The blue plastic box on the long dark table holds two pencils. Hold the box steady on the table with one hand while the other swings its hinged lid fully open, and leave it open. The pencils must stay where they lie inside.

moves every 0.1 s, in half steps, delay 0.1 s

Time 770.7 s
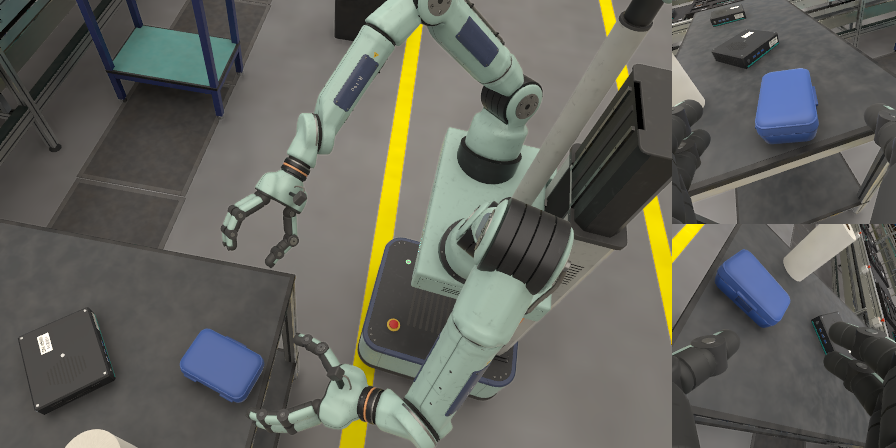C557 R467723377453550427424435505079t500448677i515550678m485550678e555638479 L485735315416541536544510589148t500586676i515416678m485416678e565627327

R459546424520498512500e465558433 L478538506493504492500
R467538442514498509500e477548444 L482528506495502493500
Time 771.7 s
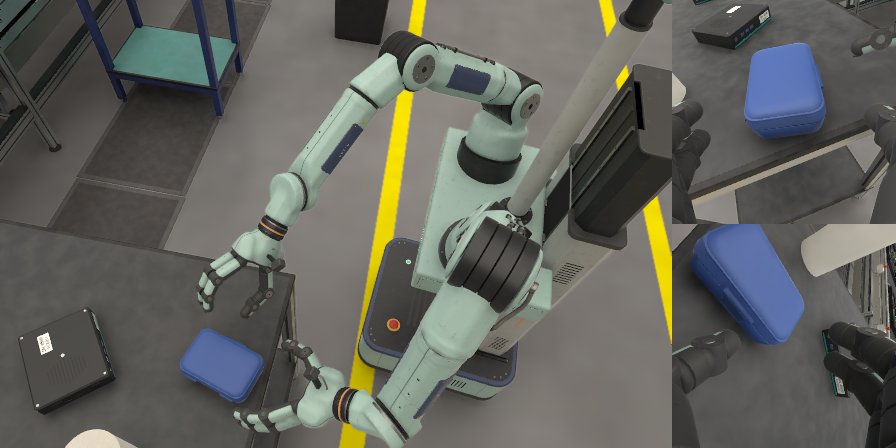C557 R455740355450556434431429491079t500448677i515550678m485550678e547657453 L478747318420548536547512588148t500586676i515416678m485416678e557633323

hold
hold
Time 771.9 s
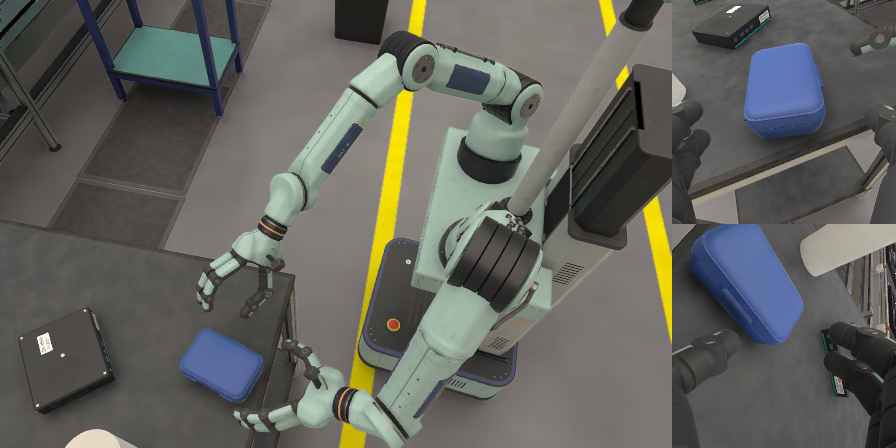C557 R455740356450556434431428492079t500448677i515550678m485550678e547657453 L478747318420548536547512588148t500586676i515416678m485416678e557633323

R496506497 L486510507t500496500i500502500m500502500
R493514492 L472522515t500494500i500504500m500504500
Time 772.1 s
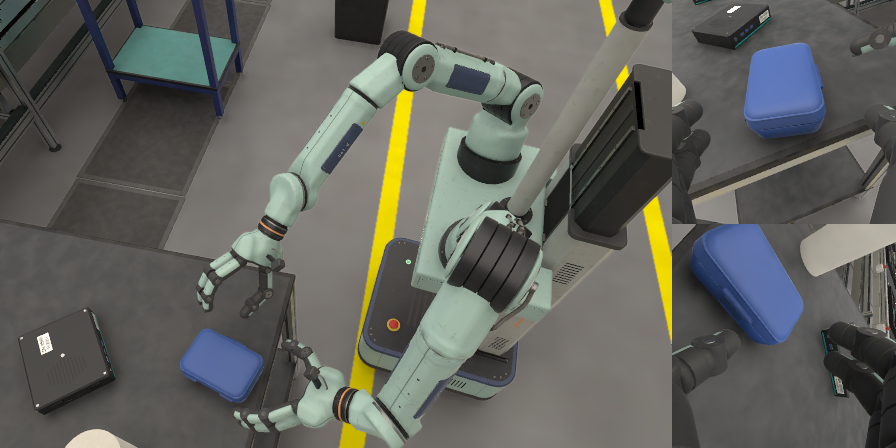C557 R455740355450556434431428492079t500448677i515550678m485550678e547658453 L478748318420548536547512588146t500585677i515416678m485416678e556634323

R490522488 L459532520i500504500m500504500e474524488
R489524485 L455536521t500497500i500504500m500504500
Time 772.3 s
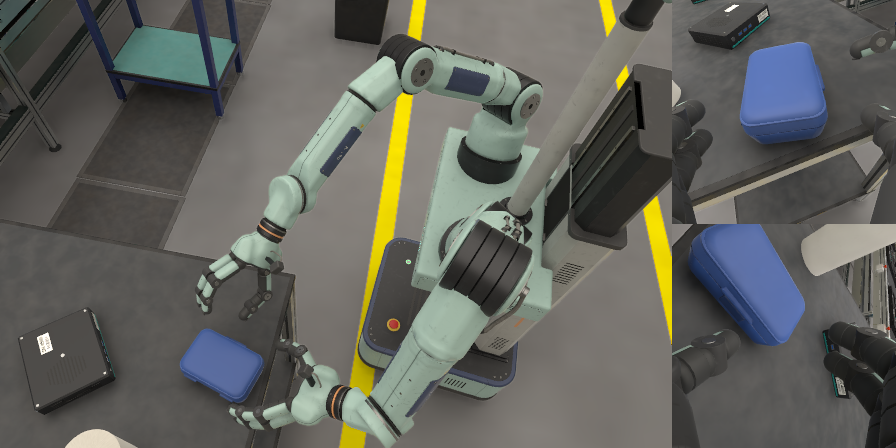C557 R454742355450556434431429492079t500448677i515550678m485550678e546658452 L474750320420548536547512587140t500581677i515419678m485419678e555635323

R487526485 L452534523t500498500i500504500m500504500
R486526487 L452534523t500498500i500504500m500504500
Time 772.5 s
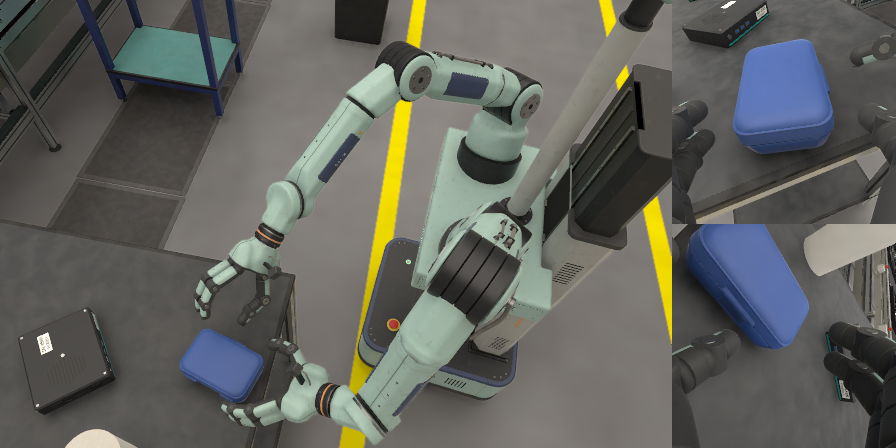C557 R453745353450556434431429491079t500448677i515550678m485550678e546661450 L470754322420548536547512587136t500579677i515421679m485421679e552638321

R488524487 L457530520t500498500
R490518488 L466526515t500495502i500504501m500504501
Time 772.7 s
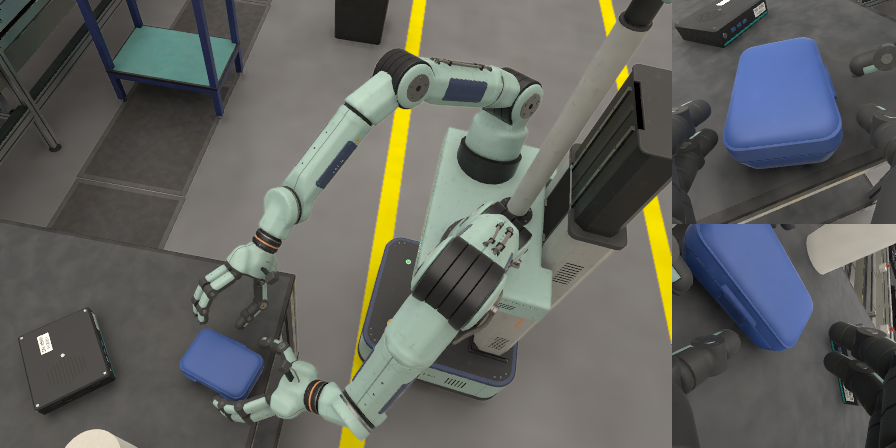C557 R451748351450556434431429491079t500448677i515550678m485550678e545664448 L464758324420548536547512587132t500578677i515424679m485424679e548641320

R494514491 L475516513t500501500i500500499m500500499
R495510495 L484512509t500498500i500501500m500501500
